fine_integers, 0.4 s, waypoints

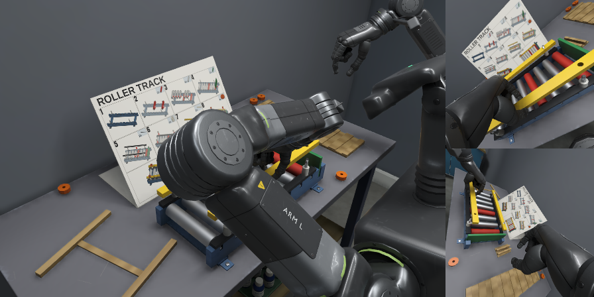R 447 -349 283, 11 13 -98, 64 75 17, 13, tips 15 27 125, 15 66 125, 7 43 74, -10 40 66, -21 39 59. L 398 24 156, 0 0 -100, -100 1 0, 8, tips 16 -29 124, 16 -61 126, 6 -45 63, -10 -43 56, -22 -42 51. Base. Camera 1 607 693, 57 -60 -56, -72 -70 2
44685,-34859,28270,10588,28851,2550,1275,1506,2709,12462,1517,6626,12516,653,4343,7420,-983,4028,6593,-2128,3910,5934,39820,2370,15614,-22105,22318,25,846,1623,-2934,12428,1609,-6081,12555,648,-4479,6310,-1023,-4288,5608,-2208,-4218,5061,0,0,0

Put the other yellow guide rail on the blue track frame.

44715,-34868,28244,10594,28853,2546,1281,1518,2713,12465,1471,6565,12506,642,4361,7383,-986,4033,6592,-2105,3903,5939,39501,2304,14709,-22202,22212,53,0,1835,-4643,11923,1845,-4487,12022,643,-4427,6372,-1034,-4320,5607,-2157,-4177,5085,3,-4,1
